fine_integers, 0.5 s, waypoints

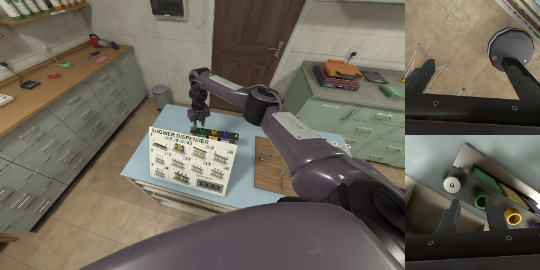R 625 -157 176, 0 0 -100, 13 -99 0, 36. L 326 486 456, 0 0 -100, 0 -100 0, 110. Base. Head -17 52. Camera 128 -20 750, 59 -19 -79, -30 -95 0
62487,-15749,17620,31334,2033,45,3598,32605,48579,45629,31396,-6,-36,11000,0,0,0,-3040,9060

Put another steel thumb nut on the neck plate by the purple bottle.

62529,-15727,17618,31369,2055,88,3597,32565,48515,45667,31407,-7,-16,11000,-443,-679,0,-3013,9058
